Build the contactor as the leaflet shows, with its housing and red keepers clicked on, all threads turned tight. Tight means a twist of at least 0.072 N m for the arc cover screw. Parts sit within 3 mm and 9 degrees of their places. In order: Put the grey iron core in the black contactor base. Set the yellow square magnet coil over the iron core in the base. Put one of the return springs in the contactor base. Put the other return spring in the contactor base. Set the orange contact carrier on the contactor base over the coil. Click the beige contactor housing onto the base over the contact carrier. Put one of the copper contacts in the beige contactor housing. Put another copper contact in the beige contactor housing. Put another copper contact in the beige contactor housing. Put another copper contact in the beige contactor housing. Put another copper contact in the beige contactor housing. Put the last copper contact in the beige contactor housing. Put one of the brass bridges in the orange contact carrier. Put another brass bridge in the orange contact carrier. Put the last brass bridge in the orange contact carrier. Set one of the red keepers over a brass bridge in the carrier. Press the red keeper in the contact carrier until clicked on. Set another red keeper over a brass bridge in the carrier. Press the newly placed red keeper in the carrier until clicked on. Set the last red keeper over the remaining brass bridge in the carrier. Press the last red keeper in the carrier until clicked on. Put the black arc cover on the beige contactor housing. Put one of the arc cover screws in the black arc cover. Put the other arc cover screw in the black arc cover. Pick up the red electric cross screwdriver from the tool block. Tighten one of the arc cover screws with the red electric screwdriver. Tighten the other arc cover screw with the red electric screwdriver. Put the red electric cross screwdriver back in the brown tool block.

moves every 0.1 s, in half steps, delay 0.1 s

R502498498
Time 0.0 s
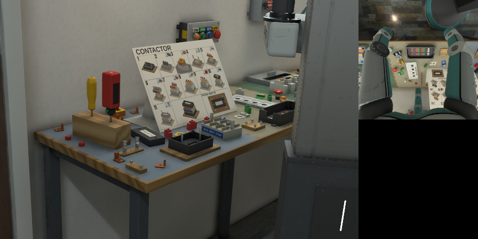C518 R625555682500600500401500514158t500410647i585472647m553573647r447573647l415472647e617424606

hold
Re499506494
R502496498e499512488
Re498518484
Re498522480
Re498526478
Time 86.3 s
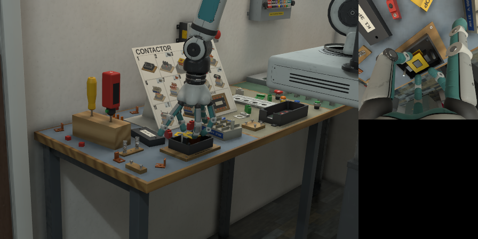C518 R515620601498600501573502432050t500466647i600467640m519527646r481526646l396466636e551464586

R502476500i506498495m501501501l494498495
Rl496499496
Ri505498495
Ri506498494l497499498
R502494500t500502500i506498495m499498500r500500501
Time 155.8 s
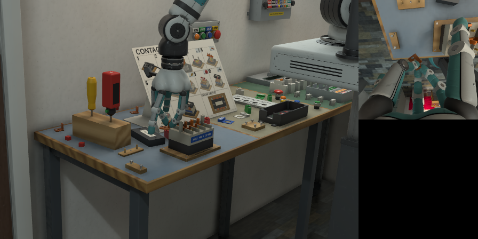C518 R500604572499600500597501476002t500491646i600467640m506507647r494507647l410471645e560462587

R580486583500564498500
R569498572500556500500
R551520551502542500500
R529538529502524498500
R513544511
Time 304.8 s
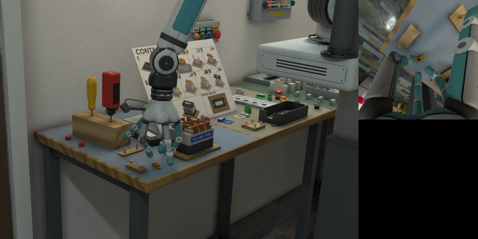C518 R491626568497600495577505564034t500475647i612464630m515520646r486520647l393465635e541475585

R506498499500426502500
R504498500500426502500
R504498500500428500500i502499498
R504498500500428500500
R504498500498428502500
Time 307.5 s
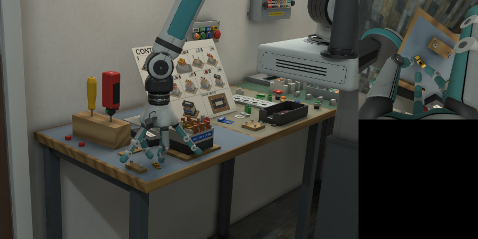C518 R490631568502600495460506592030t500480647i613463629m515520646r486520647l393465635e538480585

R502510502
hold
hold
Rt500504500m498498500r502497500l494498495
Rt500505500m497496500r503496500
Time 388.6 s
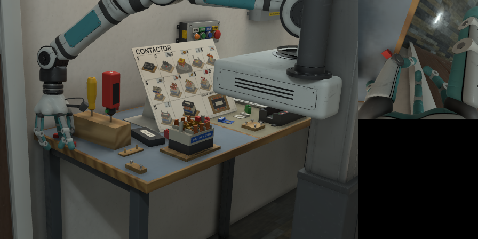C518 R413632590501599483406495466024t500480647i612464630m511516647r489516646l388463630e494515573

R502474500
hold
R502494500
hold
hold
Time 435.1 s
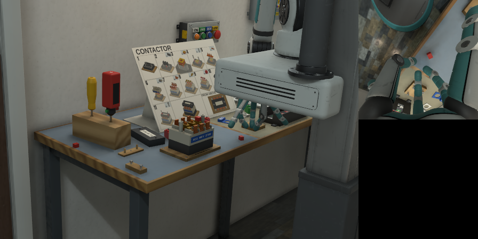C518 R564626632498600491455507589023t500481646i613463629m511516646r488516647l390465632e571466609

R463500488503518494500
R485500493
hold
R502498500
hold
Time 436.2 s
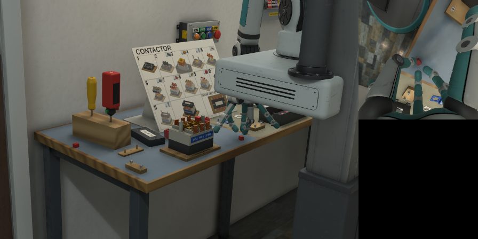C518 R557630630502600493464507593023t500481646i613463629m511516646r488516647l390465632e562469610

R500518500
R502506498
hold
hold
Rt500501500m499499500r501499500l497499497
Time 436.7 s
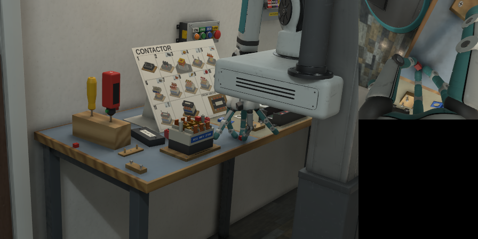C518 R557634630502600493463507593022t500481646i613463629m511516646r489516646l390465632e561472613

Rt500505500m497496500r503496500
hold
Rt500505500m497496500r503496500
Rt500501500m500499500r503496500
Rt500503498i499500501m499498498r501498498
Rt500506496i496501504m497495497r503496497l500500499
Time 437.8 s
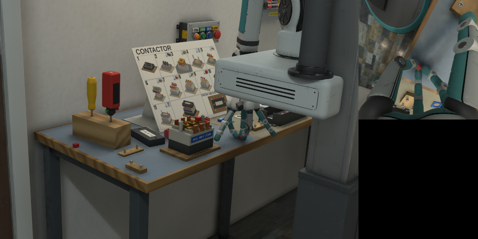C518 R557634630502600493463507593013t500486646i606465635m508513646r492512646l398467639e561472613

Rt500506497i494502504r503494497l501501501
hold
R500492500
R502488498502500502500i496501502
R502488498503502508500i495502503l501500500
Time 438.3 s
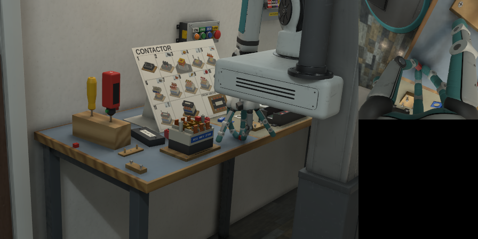C518 R557634630502600493463507593013t500486646i598468641m509512646r492512646l399468640e561472613

R504492496503504512500
R504494498505504512500i496502502l501500500
R504494498505504512500l504501502
R504494498503506512500i498501501l506502503
R504496498503506512500i497501501l506502503
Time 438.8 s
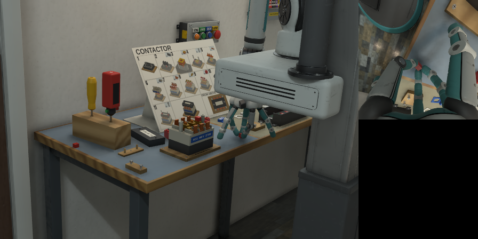C518 R557632630493600497466501594013t500486646i592470644m509512646r492512646l402468641e566470612

R504496498503504512500l505502503
R504494498505504514500l505501502
R504496498506506518500
R504498498506508522500
R506498497508508523500
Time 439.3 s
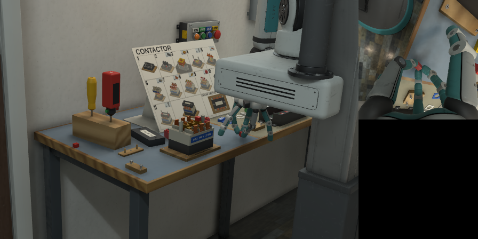C518 R558631630480598501471493596013t500486646i589471645m509512646r492512646l411471645e572469612

R508496497508508525500
R508496497509510529500
R506498495507512531500
R506500495507510531500
R506498497507510531500
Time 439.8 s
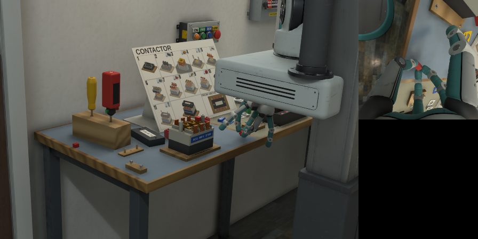C518 R559630629455588511485480597013t500486646i589471645m509512646r492512646l411471645e588474616

R508498495507510531500
R508500495505510532500
R506500495505508532500
R506500495505508532500
R506502495503508532500
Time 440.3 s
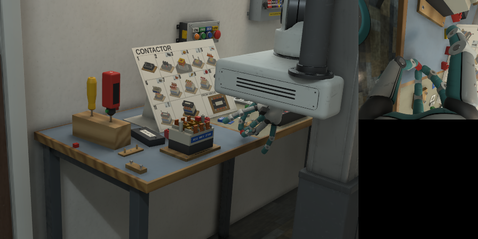C518 R560630629434573519499473596013t500486646i589471645m509512646r492512646l411471645e601482618

R504508496503508532500
R504514496503506530500
R504514496502504524500
R502510498502504516500
hold
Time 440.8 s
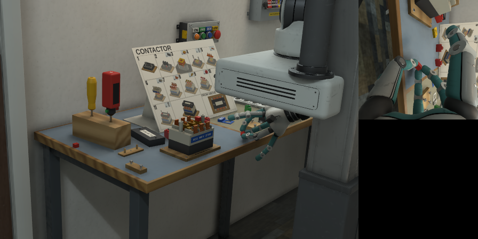C518 R560632628419552526512472595013t500486646i589471645m509512646r492512646l411471645e615498619

hold
R500498498500500500500
hold
hold
hold
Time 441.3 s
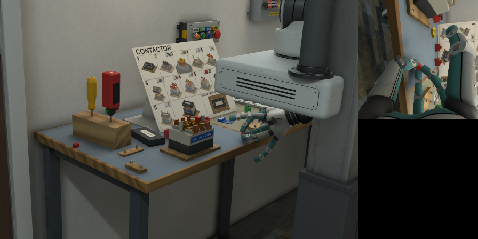C518 R560632628417549527514473595013t500486646i589471645m509512646r492512646l411471645e616500619

R498500500
hold
R500504500496500500500
R500508498490500501500
R500508498
R500506498496500500500
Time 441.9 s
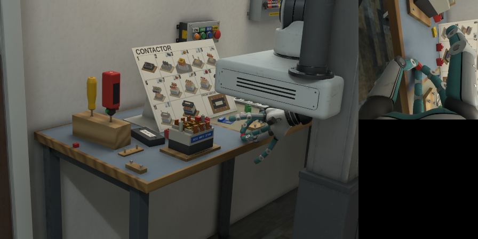C518 R560634628417550525514477596013t500486646i589471645m509512646r492512646l411471645e616501620

R500506498
R500506500
Rr501493497
hold
R498504500
hold
Rt500505498m497495497r500494497
Rt500502499m499498499r500497499
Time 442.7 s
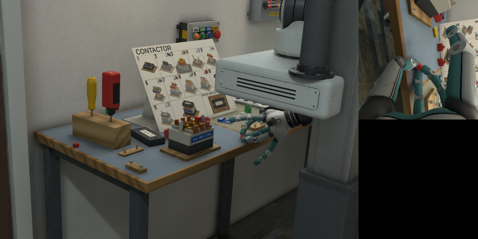C518 R560635628417550524515478596013t500486646i589471645m509512646r493512646l411471645e616502620

Rt500499500m500501500r499500500
hold
Rt500498500m500500499r499501500
Rm500500499
Rt500496501i502499499m501502500r497502500l498500499
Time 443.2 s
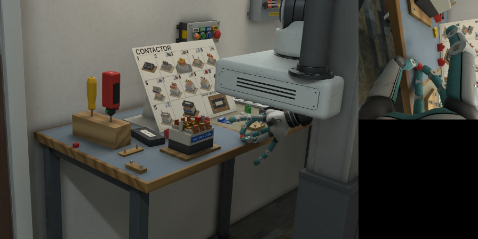C518 R560635628417550524515478596015t500486645i589471645m510514647r493514646l411471645e616502620

Rt500493501m503504500r495504500
Rt500492502
Rt500492502m501502500r495504501
R502502498t500491503r494504502
Rm500499500r494504503
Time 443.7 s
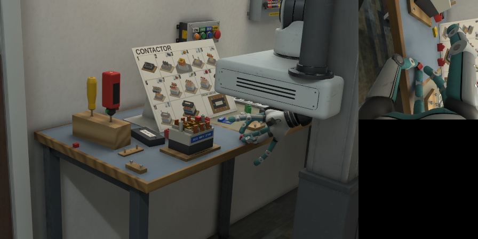C518 R560635629417550524515478596020t500484644i590471644m512517646r492515644l410471644e616502620

Rt500491504i513496493m501500500r493504503l488496493
R500500498t500499501i521493486m498497498r497499500l479493487
Rt500505498i512496492m495493496r501495498l487496492
R500500498t500510495i499500500m493491494r504491496l501500501
R500498498i494502505l505501504
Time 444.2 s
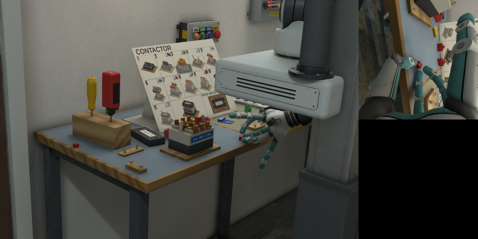C518 R560635628417550524515478596019t500483644i607465635m511514645r491516644l392465634e616502620

Rt500492505i508497494m504506504r495504504l490497491
Rl487496489
Ri508498493l490497492
Rt500496501i504499497r496505502l496499496
Rt500496501r496505502
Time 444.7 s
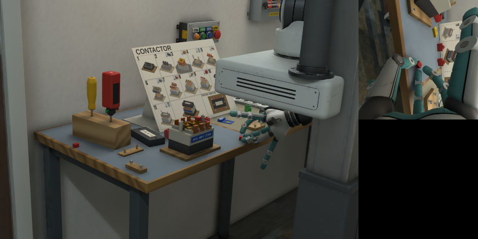C518 R560634628417550524515478596020t500482646i611464630m512516646r491514645l389464631e616501620

R502496498r495505502
R506490497500500498500t500496501
R510480497497500492500t500498501r496503502
R514472495497500486500t500501500r500499500
R514468495496500484500i502499498
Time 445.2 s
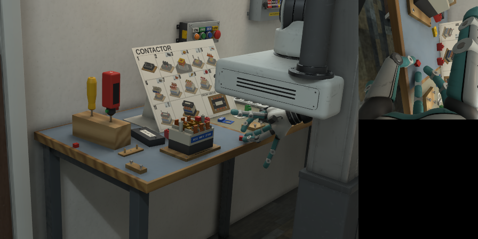C518 R562632628418552524514478597029t500477647i611464631m512517647r486519647l388464629e616498619

R512470495494500484500r502498499
R506480495
R502492498500498496500
hold
R500500500500500500500
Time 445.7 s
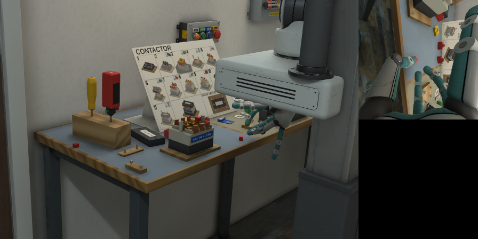C518 R565627627424561522512480597026t500479647i613463629m512517647r487517647l388464629e613487615

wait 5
R498500498
hold
hold
hold
R508500499497500492500
R516502498494500484500
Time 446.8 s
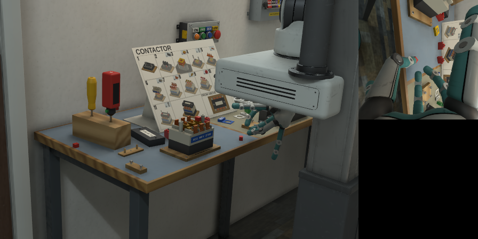C518 R564627627424561522512480597026t500479647i613463629m512517647r487517647l388464629e613487615

R516504498492500481500
R514504497492502485500
R508500497497502490500
hold
hold
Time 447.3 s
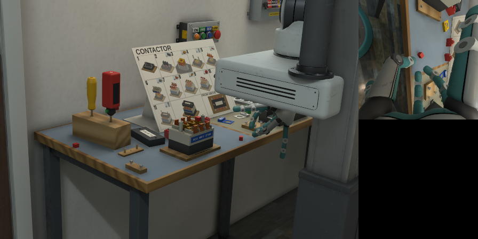C518 R568628627433572519510483598026t500479647i613463629m512517647r487517647l388464629e610482614

hold
R496496500495498494500t500501500i499500500
R492492501489498487500t500506497i498501501m497496497r503495497l501500501
R488488503486498479500t500501500i500500499m499499500r501499500l499500500
R484488504484498475500t500503499i501500500m498497499r502497499l500500501
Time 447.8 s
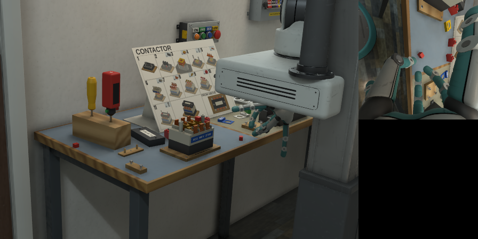C518 R568628627436575516509487599023t500481646i612464630m512516646r488516646l388464630e606479614

R484488502482498476500t500510495i499500501m495493496r505493496l504501504
R484486502482498476500t500499501i501500500m500501501r500500501l500499500
R486486503481498474500m502503502l499499499
R484486504481498474500i501500499
R484488506483498473500l499500499
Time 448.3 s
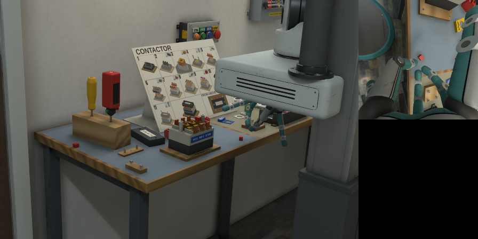C518 R564625628455590501505502600018t500483646i613463629m510514646r490514646l388463630e589468611

R484490506485498473500
R484498504489500471500
R482506502495502470500l498500498
R480510502499502472500
R482510502501502474500
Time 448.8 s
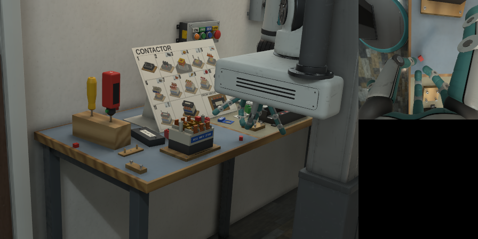C518 R560624629483598490507511599022t500481647i613463629m511515646r489515647l389464631e571465608

R484508502502502478500l497499497
R488506501502502482500
R494502501503502488500
R498500500l498499498
hold
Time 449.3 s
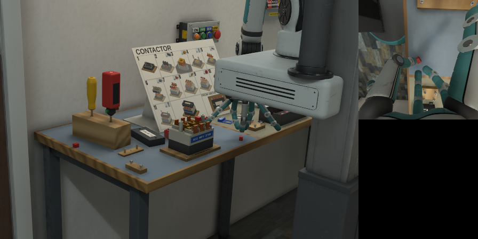C518 R557626630499600492509508599022t500481647i613463629m511515646r489515647l388464630e563466608

hold
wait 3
R504498498
hold
hold
R502502498
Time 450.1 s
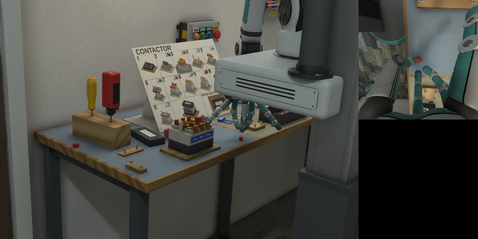C518 R557626630499600492510508599022t500481647i613463629m511515646r489515647l387463629e564466608

R502516496
R502530496500498500500
R502536498
R502530498500498500500
R500518498
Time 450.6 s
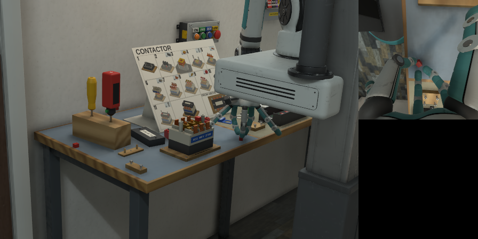C518 R557632629499600492509508599022t500481647i613463629m511515646r489515647l387463629e563470612

hold
hold
Rt500502500m500500501r501500501
Rt500505500m498497501r503497501
Rt500505500r503497500
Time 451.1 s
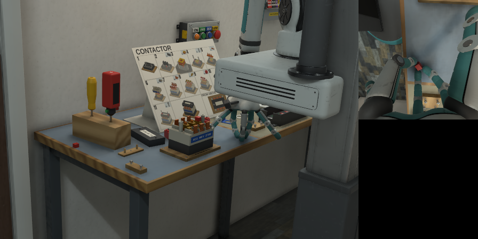C518 R557634629499600493508508599020t500482647i613463629m510514646r489514646l387463629e562472613

Rt500505500m497496500r504496500
R502502496t500500499m499499499r504496499
Rt500503498i499500501m498497498r502498498l501500501
Rt500507496i497501503m496495497r503496497l503501502
Rt500510495i494502505m496494496r503495496l506502506
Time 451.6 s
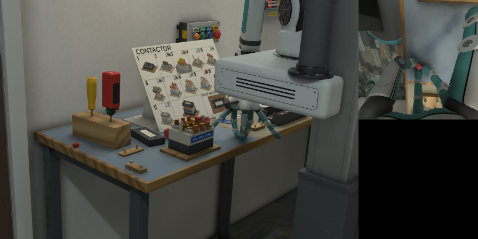C518 R558634630499600493508507599013t500485647i613464629m509512647r492511647l387463629e563472613

Rt500508496i494502505l506502505
Ri494502505l506502505
R502500496i494502505r503498499l506502505
Ri494502504l506502505
Ri494502504l506502504
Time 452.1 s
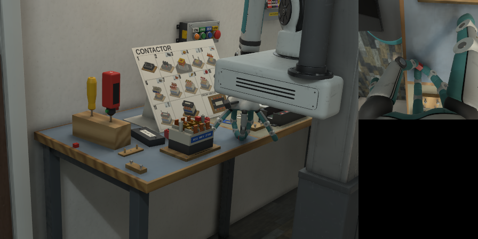C518 R557634630499600493508508599011t500487646i604466637m509513646r492509645l396466637e562472613

Ri494502504
R502494496i493502504m496493497l503501502
R502486496i493502504l505502503
R500472498t500505498i493502504r502499499
R500454498t500503498i496501502m496494496r501500499l502501501
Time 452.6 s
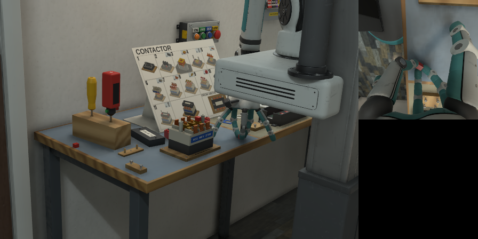C518 R557632629499600492508508599011t500488646i594469643m510512647r493509646l404469642e563471612

R498426498500496500500i499500500l501500500
R493404495500486502500i501500499
R479408488500464504500t500505498l501500500
R464428479502442504500m496493496r502499499l502501501
R455450476503430506500t500506497i499500501m495493496r502498499l503501502
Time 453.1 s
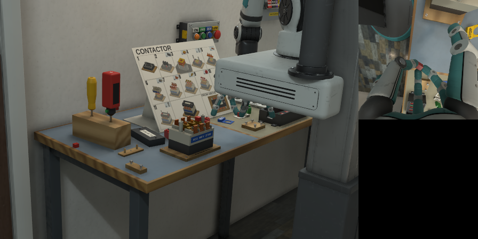C518 R554612628499600493489507599011t500487646i592470643m510512647r492510645l406469643e564456598

R454466476503426506500i498501501m495492496r503498499l503501502
R456474478503426506500l503501501
R455476476503426506500i498501501m494492495
R455474474503426506500t501506497
R454474476505426506500
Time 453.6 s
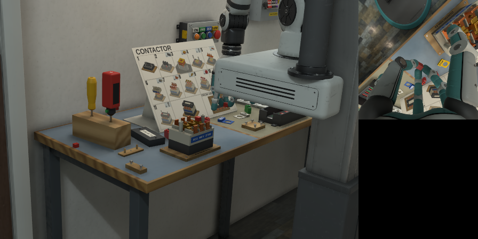C518 R541603621498600495428502569011t500487646i590471644m510512647r493510646l411471645e560449586

R454474476504426504500
R455474476504426504500
R455474476502426504500
R455474476502424504500
R454474478504424504500
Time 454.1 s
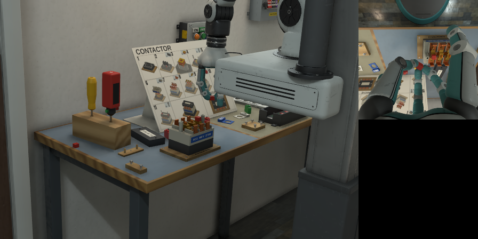C518 R529597615498600497400498507011t500487646i590471645m510512647r493510646l411471645e557445576

R455474476504426504500
R455474476504426504500t501506497r501499499
R455474476504426504500
R455474476504426502500t501506497m493491494
R455474476504426502500
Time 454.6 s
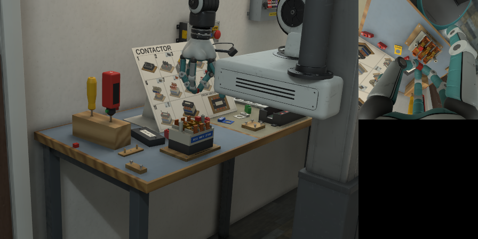C518 R516590609497600500420497440011t500487646i589471645m510512647r493510646l411471645e556443568

R454476476504426502500
R454480476504426502500
R445500473506426499500
R435524468506426499500
R428552463504432500500
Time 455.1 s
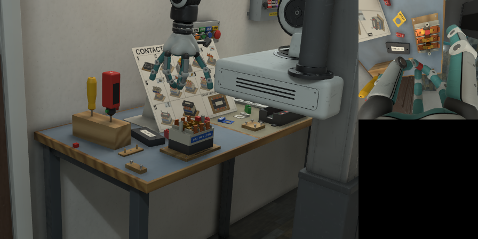C518 R501587602496600503477502403011t500487646i590471645m509512647r492510646l410471645e554442563

R424570461504438502500
R424578461504442502500
R424580463504444500500
R426580463504444500500
R426580461504444500500t501506497r501500500
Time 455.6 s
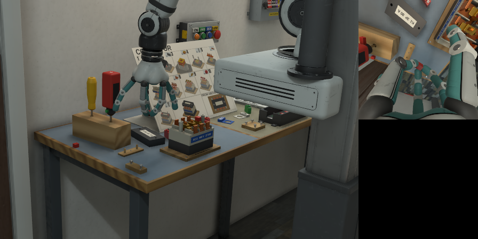C518 R478609590496600504539505408011t500487646i589471645m509512647r492510646l410471645e526457567

R428580463504446502500
R432576466504450502500
R456566478502466502500
R481554490502484502500
R498530498
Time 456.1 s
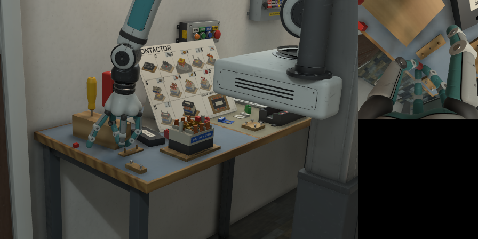C518 R464627583495600505570507429011t500487646i589471645m509512647r492510646l410471645e511471566

Rt501506497m493490493
hold
hold
R502498500
hold
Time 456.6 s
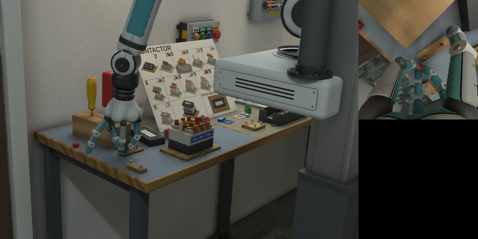C518 R463629583494600506570508429011t500487646i589471645m509512646r492510646l410471645e508474566

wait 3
R504496502
hold
R502498502
Rt501506496m494491494
hold
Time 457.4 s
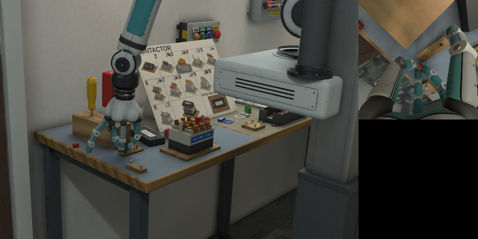C518 R463629583494600506570508429011t500487646i589471645m509512646r492510646l410471645e508474566

hold
R502506502498502496500
R500514502493504495500
R500516502
R502510502
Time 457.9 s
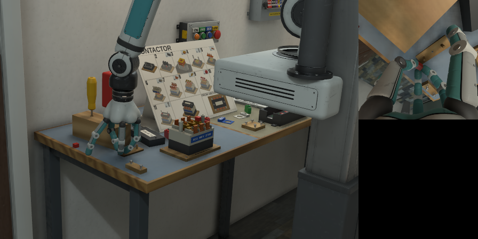C518 R463632583497600503569505428011t500487646i589471645m509512646r492510646l410471645e507476567

R504504500
hold
hold
hold
Rt501503499m497495497r501500500
Rt500501500m500499500r500499500
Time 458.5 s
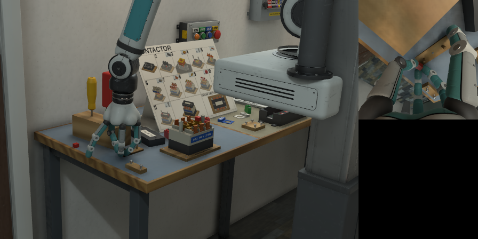C518 R463633583497600503569504428011t500487646i589471645m509512646r492510646l410471645e506478568

Rt500499500m500501500r500501500
Rm500501500r499501500
Rt500499499m500501499r499502500
Rt500499499m501501499r499502500
Rt500495500i502499499m503504500r497505500l498500499
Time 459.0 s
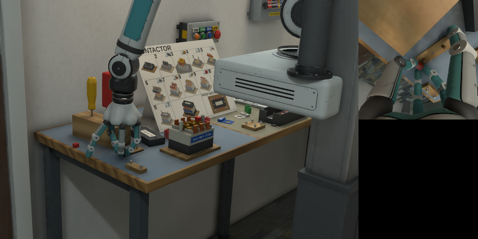C518 R463633583497600503569504428014t500485646i589471645m510514647r491511646l410471645e506478568

Rt500491500i511496494m505506500r495508500l489496494
Rt500492501i516495491l484495491
Ri515495490r497505501l487496492
Ri512496491r498503501l488496491
Rt500499500i508497493l492497493
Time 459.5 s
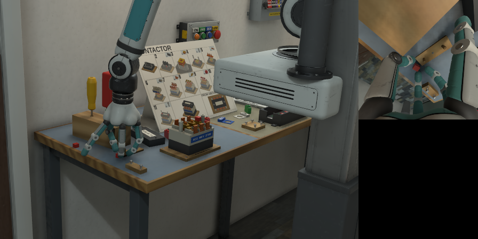C518 R463633583497600503569504428032t500476646i605466635m515519646r486519646l395466636e506478568

Rt500499500l494498495
Ri502499498l497499497
Ri503499497
hold
Rl497499497
